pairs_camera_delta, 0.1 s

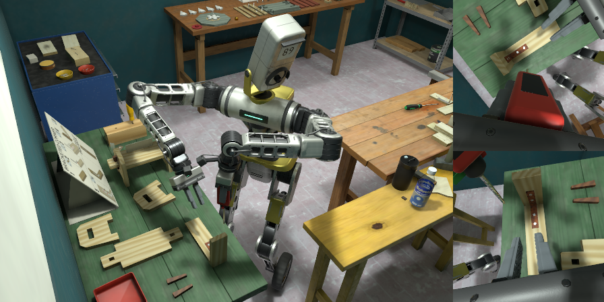R -101 183 1366, 38 92 14, -79 40 -46, 20. L -6 138 1261, -10 76 64, 26 -60 76, 42. Base. Camera 1988, 1 -78 -63

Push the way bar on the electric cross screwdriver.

R: position x=-25 y=+29 z=+22 rotation rx=+6.6 ry=-1.0 rz=+6.2 | L: position x=-15 y=+24 z=+5 rotation rx=+0.2 ry=-10.5 rz=-8.4 grip=-10 | base forward=+0 left=+0 turn_left=+0.0
